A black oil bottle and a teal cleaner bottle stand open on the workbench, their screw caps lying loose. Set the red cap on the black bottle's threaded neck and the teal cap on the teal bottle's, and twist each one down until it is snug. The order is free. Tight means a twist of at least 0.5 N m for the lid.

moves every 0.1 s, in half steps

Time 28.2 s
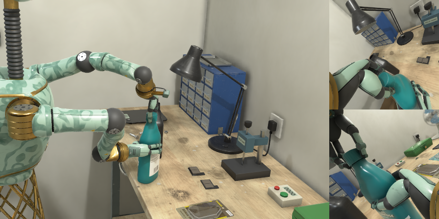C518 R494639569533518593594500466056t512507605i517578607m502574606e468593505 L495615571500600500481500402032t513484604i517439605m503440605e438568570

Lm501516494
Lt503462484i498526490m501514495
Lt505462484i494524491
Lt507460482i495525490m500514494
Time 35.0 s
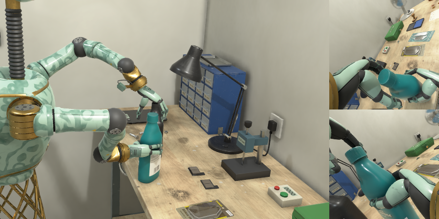C518 R495640570532518593594500467056t517509605i516579607m500575606e468593505 L496615572501600500401501511070t514510602i518427605m503428605e425563605

Lt499488502m500499500
Rt501524496m503488499 Lt498485503
L494498497t499491501
hold
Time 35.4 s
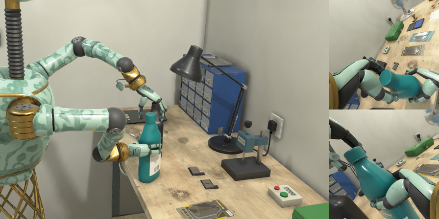C518 R494639570532518593594500467056t515509605i516579607m501576606e469592505 L495615572501600500401501511056t513495605i518427605m503427605e425562605

hold
Rt502524496
L494500497500490500500
L493498496500468500500
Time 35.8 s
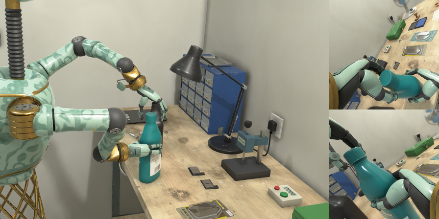C518 R495639570532518593594500467056t514509605i516579607m501576606e469592505 L495615572501600500400501504055t513495604i518427605m503427605e425562605

L492498494500452500500
L494498492500448500500
Rt501524496m502487499 L496498493500458500500
L497500497500478500500
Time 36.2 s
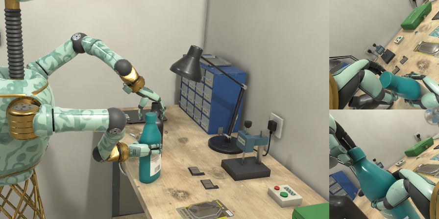C518 R495639570532518593594500467056t513509605i516579607m501576606e469592505 L495614571501600500404501473055t513495604i518427605m503427605e426558598

hold
L496500499
hold
L496500496
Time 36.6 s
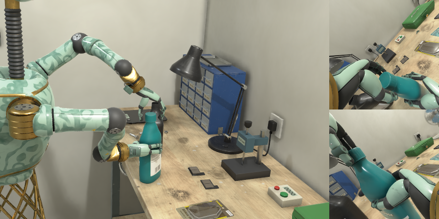C518 R495639570532518593594500467056t513509605i516579607m501576606e469592505 L495614571501600500405501470055t513495604i518427605m503427605e427558597

L496500490
L496500487
hold
hold
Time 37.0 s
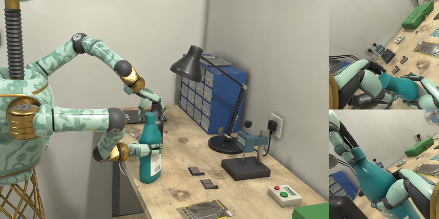C518 R495639569532518593594500467056t513509605i516579607m502576606e469592505 L495615570501600500405501470055t513495604i518427605m503427605e427558596

hold
Rt501524496m502486498
hold
L496500496
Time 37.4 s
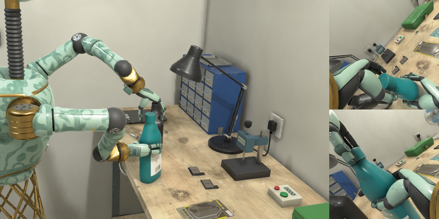C518 R495639570532518593594500467056t512509605i517579607m502576606e469592505 L495615570501600500404501470055t513495604i518427605m503427605e427558596

L497500494
hold
hold
hold
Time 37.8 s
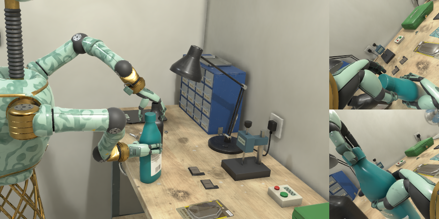C518 R495639570532518593594500467056t512509605i517579607m502576606e469592505 L495615569501600500404501470055t513495604i518427605m503427605e428558595

L494498500t500495500i499506500m500505500
L493498501
Lt500495500i500506500m500505500
Lt500495500i500505500m500505500
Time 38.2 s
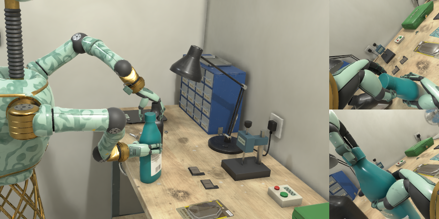C518 R495639570532518593594500467056t512509605i517579607m502576606e469592505 L495614570501600500405501470045t513490604i518433605m503432605e427557596

L496500499t500496500i500505500m500505500
Lt500496500i500505500m500505500
Lt500496500i500504500m500505500
Lt500501500i500504500m500505500
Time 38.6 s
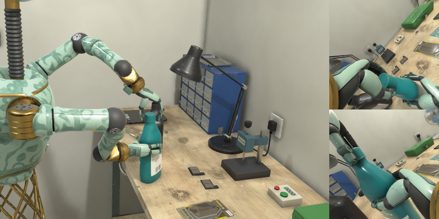C518 R495639570532518593594500467056t512509605i517579607m502576606e469592505 L495614570501600500404501470037t513487605i518438605m503437605e427557596

Rt500524496m502486498 Li500499500m500505500
Lt500493499i500503499m500502499
Lt502474494i500514497m500506498
Lt503461486i499523493m500511496
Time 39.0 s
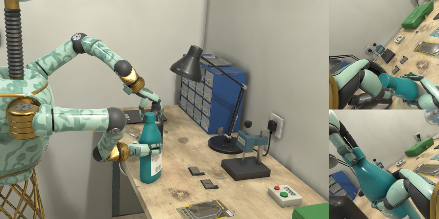C518 R495639570532518593594500467056t512509605i517579607m503577606e469592505 L495614570501600500405501470033t513485604i518440605m503440605e427558596

Lt503463486m500512496
Lt503462485i499525491m501515495
Lt503464485
Lt501471490i500520494m501512496
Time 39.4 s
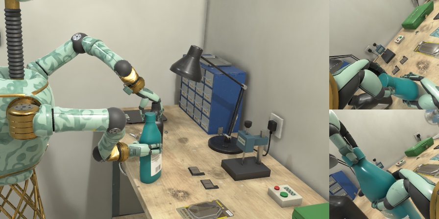C518 R495639570532518593594500467056t512509605i517579607m503577606e469592505 L495614570501600500405501470031t514484604i517440605m503440605e427557596

Lt502466487i500522492m501513495
L497500497500510500500t501470490i500519494m501511496
L496500496500520500500t501466487i500522492m501513495
L496500496500524500500t502462484i500525491m501514495
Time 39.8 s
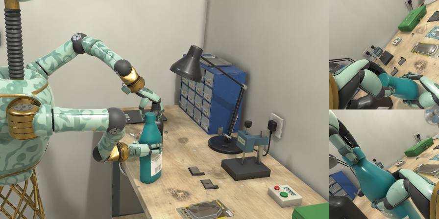C518 R495639569533518593594500467056t512509605i517579607m503577606e469592505 L495614569501600500402501479030t516484604i518440605m503441605e427558597

L497500497500526500500t501459481i499527489m501515494
L497500497500526500500
L496500496500526500500i494524490
L496498496500526500500t498461482i489517493m502517494
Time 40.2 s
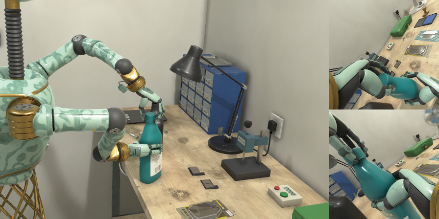C518 R495639569533518593594500466056t512509605i516579607m503577606e469592505 L495615569501600500400501495026t518482604i527447604m502440605e426560601

L494498497500526500500i490519492m502517493
L494500497500526500500
L494500497500526500500
L496500499500526500500
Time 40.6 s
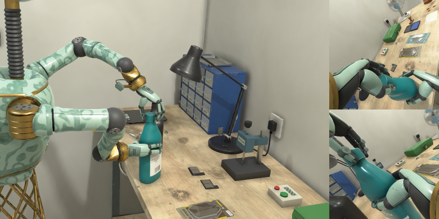C518 R495639570533518593594500466056t512509605i516579607m503577606e468592505 L495615569501600500401501517025t520480604i523446604m502440605e425563604

L496500499500524500500
L494498497500514500500t494463483i494521491m503518493
hold
hold
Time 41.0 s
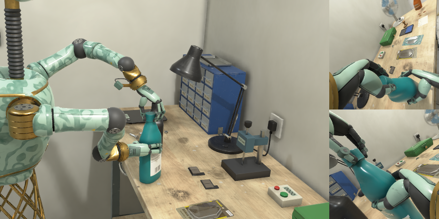C518 R495639570533518593594500466056t512509605i517579607m503577606e468592505 L495614569501600500403501524024t519480604i518446604m504441605e425564606

L496500499
L496500499500502500500t498472489i499516494m500513495
Lt498490498i500506499m500504499
Lt500501500i501499500m500499500
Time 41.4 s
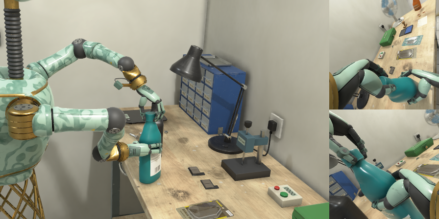C518 R494639570533518593594500467056t511509605i517579607m503577606e468592505 L495614569501600500403501525026t519481604i517445604m505440605e425564606

Lt500502500i501498500m500498500
Lt499502500i501497500m500497500
Lt499503500i500496500m500496500
Lt496512500i500487501m500488500
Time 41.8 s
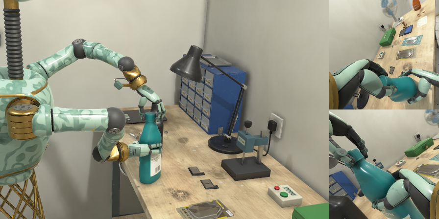C518 R495639569533518593594500467056t511509605i517579607m503577606e469592505 L495614569501600500403501525034t519485604i518440605m505436605e425565606

Lt493515500i500486501m499489500
R497498500 Lt494510500m499493500
Rt502523496 Lt497503500
Lt499499500
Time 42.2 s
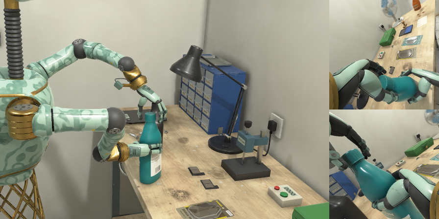C518 R495639569532518593594500467056t511509605i517579607m503577606e469592505 L495614569501600500403501525056t513496604i518428605m504427605e425565606

L496500499i500499500
hold
hold
L496500499500482500500
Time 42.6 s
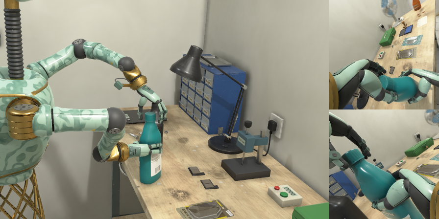C518 R495639569532518593594500467056t511509605i517579607m503577606e469592505 L495614569501600500403501523055t513495604i518427606m504427605e425565606

L496500499500460500500
L496498499501442499500
Rt503524496m501486499 L496498499501432499500
L497500500500426500500
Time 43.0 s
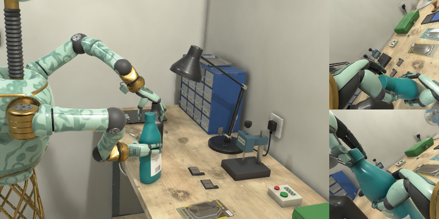C518 R494639569532518593594500467056t511509605i517579607m503577606e469592505 L495614569501600501402501478055t513495604i518427606m504427605e426559599

L497500500500424500500
L497498500500426500500
L497498500500426500500
L496500499500426500500
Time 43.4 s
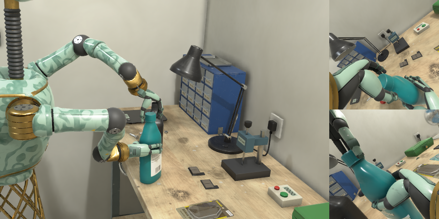C518 R495639569532518593594500467056t512509605i517579607m503577606e469592505 L495614570499600501430500428055t513495604i518427606m504427605e431557585

L494500500500428497500
L494500500500438497500
L494500500500454500500
L493500501500476500500
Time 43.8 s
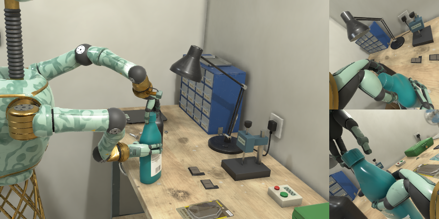C518 R495639569532518593594500467056t512509605i517579607m503577606e469592505 L495614569500600501465500406055t513495604i518427606m504427605e436563574

hold
L493500501500500500500
hold
L493500501
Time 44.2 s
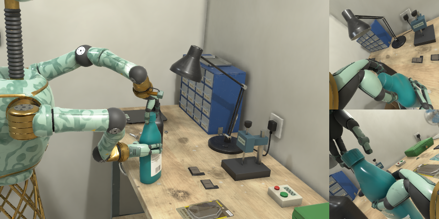C518 R495639569532518593594500467056t511509605i517579607m503577606e469592505 L495614569500600501466500406055t513495604i518427606m504427605e436563573

L494500503
Rt504524497 L493500507
L490500510
hold
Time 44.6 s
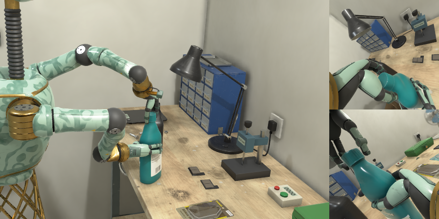C518 R495639569532518593594500467056t512509605i517579607m503577606e469592505 L495614570500600501466501406055t513495604i518427606m504427605e436563574

L492500506
hold
hold
hold
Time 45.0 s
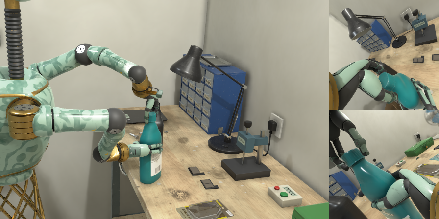C518 R495639569532518593594500467056t512509605i517579607m503577606e469592505 L494614571500600501466501406055t513495604i518427606m504427605e436562575

hold
hold
L492500503
hold
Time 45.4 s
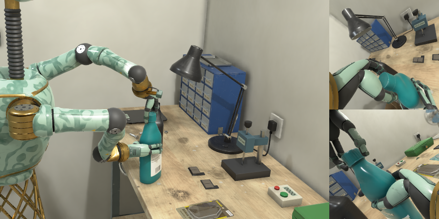C518 R495639569532518593594500467056t512509605i517579607m503577606e469592505 L494614571500600501466501406055t513495604i518427606m504427605e436562575

hold
hold
Lt500494500i500504500m500505500
hold
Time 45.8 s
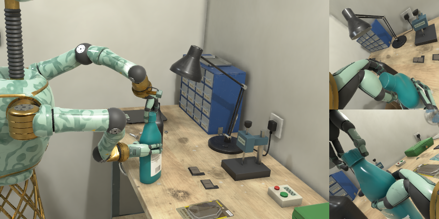C518 R495639569532518593594500467056t512509605i517579607m503577606e469592505 L494614571500600501466501406054t513494604i518428606m504428605e436562575

Li500504500m500505500
Lt499495500i500505500m500505500
Li500505500m500505500
Lt500496500i500505500m500505500
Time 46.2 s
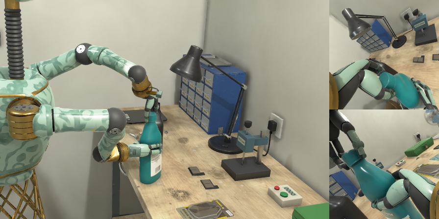C518 R495639569532518593594500467056t512509605i517579607m503577606e469592505 L494614571500600501466501406040t513487604i518435606m504436605e436562575

Lt500496500i500505500m500505500
Lt500496500i500506500m500505500
Lt500501500i500506500m500505500
Lt500499500i500502500m500501500
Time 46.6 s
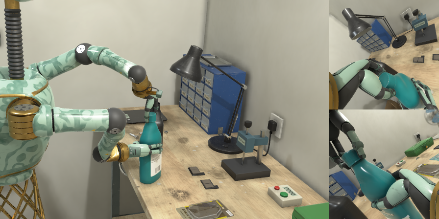C518 R495639569532518593594500467056t512509605i517579607m503577606e469592505 L494614571500600501466501406035t512487605i518439606m504440606e436562575

Lt501482496i499510497m500504498
Lt503465489i499520493m500509496
Lt505456481i499527489m500514494
Lt505459482
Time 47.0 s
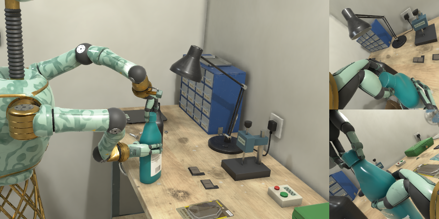C518 R495639569532518593594500467056t512509605i517579607m503577606e469592505 L494614571500600501466500406030t512483604i519439605m503441605e436562575

Lt506458481i499529489m500515495
Li498529488
hold
hold
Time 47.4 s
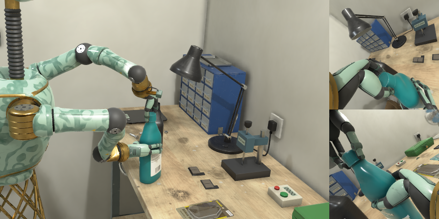C518 R495639569532518593594500467056t512509605i517579607m503577606e469592505 L494614571500600501466500406030t512483604i518439605m502442605e436562575

hold
L494498500500510500500
L494500500500520500500
L493500501501524499500
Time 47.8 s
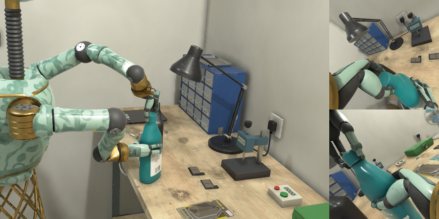C518 R495639569532518593594500467056t513509605i517579607m503577606e469592505 L494614571499600501459500409030t513483604i518439605m502442605e435561577

R494496500500498500500 L493498501500524500500
L496498501500524500500
R497496500500498497500 L496500501499524499500
L494500500499518499500t499458480m502511495
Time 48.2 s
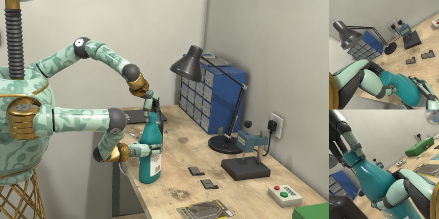C518 R495639569532518593595500468056t513509605i516579607m503577606e469592505 L494615571500600500442500418029t519483604i517439605m502444605e433558581

R494496497500500500500 L493500499500496500500
Rt501524496 Lt496458480i500530488
hold
hold
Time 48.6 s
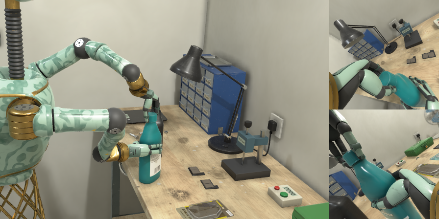C518 R495639569532518593594501467056t513509605i516579607m503577606e469592505 L494614571500600500445500416030t518483604i517439605m503443605e433559581

Lt496458480m501512495
R497496500 Lt497469489i500522493m501509497
Lt498490498i500507499m500503499
Lt500501500i500499500m500499500
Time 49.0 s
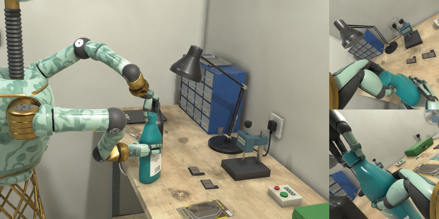C518 R495639569532518593594501467056t512509605i516579607m503577606e469592505 L494614571500600501445500416031t518484604i517438606m503442605e433559581

Lt500502500i500498500m500498500
Lt499503500i500497500m500497500
Lt499504500i500496500m500496500
Lt497511500i500488500m500486500
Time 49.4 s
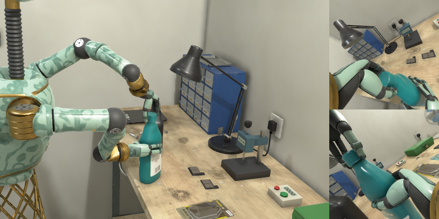C518 R495639569532518593595501467056t512509605i516579607m503577606e469592505 L494615571500600500445500416038t518488604i517435606m503439605e433559581

Lt496509500
Lt496505500i501495500m500491500
hold
hold
Lt499499500
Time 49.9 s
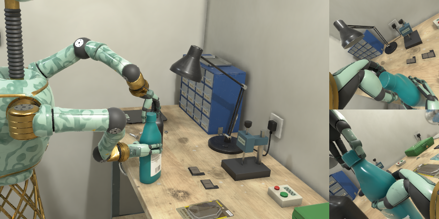C518 R495639569532518593595500468056t512509605i516579607m503577606e469592505 L494615571500600500445500417056t514495605i518427606m503427605e433559581

hold
hold
L496498501500476500500
L496498501500456500500
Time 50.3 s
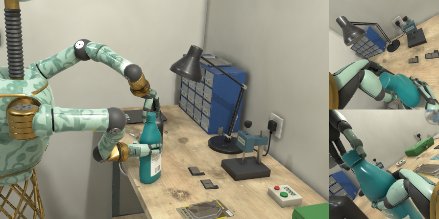C518 R495639569532518593595500468056t512509605i516579607m503577606e469592505 L494614571500600500451500413055t513495605i518427606m503427605e434560579

L496500499501468499500
hold
hold
hold
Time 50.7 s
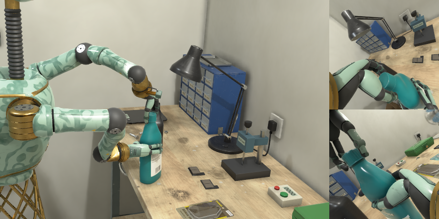C518 R495639569532518593595501468056t512509605i516579607m503577606e469592505 L495614571500600501464501407055t513495605i518427606m503427605e435562575

hold
L493500501
Lt500495500i500503500m500505500
L496500499
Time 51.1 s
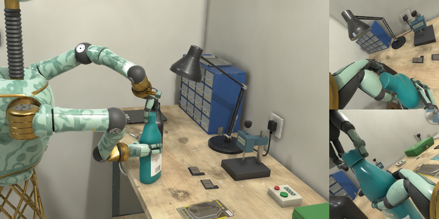C518 R495639569532518593595500468056t511509605i516579607m503577606e469592505 L494614571500600501464501407054t513494605i518427606m503428605e435562575

Li500503500m500505500
Lt500496500i500504500m500505500
L494500500t500496500m500505500
Lt500496500i500504500m500505500
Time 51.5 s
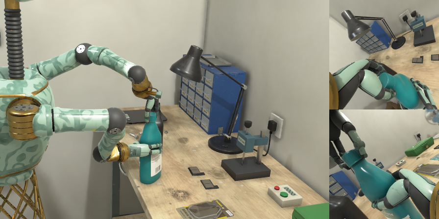C518 R495639569532518593595500468056t511509605i516579607m503577606e469592505 L495614571500600501464501407041t513488605i518432606m503435605e436562575

Lt500496500i500505500m500505500
Lt499496500i500505500m500505500
Lt499501500i500506500m500505500
Li500506500m501500500
